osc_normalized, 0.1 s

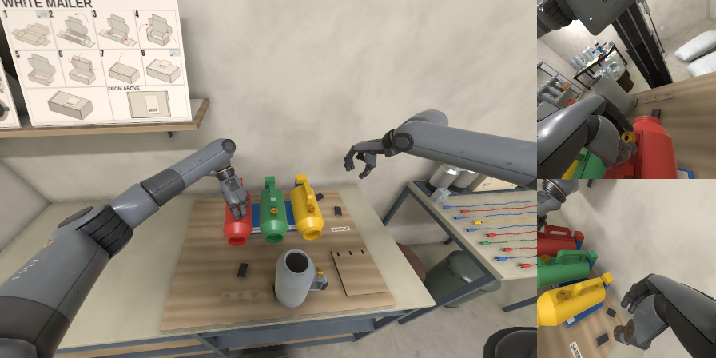R 591 -344 335, 0 0 -100, 91 42 0, 32, tips 17 23 124, 26 71 124, 6 71 125, -13 40 67. L 557 76 195, 0 0 -100, 84 55 0, 17, tips 17 -30 123, 25 -63 125, 6 -63 125, -13 -41 57. Base. Head -5 41. Camera 135 -7 722, 75 -6 -66, -9 -100 0

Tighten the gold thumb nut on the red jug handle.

[0.000, 0.000, 0.000, 0.000, 0.000, 0.000, 0.34, 0.000, 0.000, 0.000, 0.000, 0.000, 0.000, 0.000, 0.000, 0.000, 0.000, 0.000, 0.000, 0.000, 0.000, 0.000, 0.000, 0.000, 0.000, 0.95, -0.003, 0.020, 0.007, 0.000, -0.010, 0.003, 0.000, -0.010, 0.004, 0.000, 0.000, 0.000, 0.000, 0.000, 0.000, 0.000, 0.000]
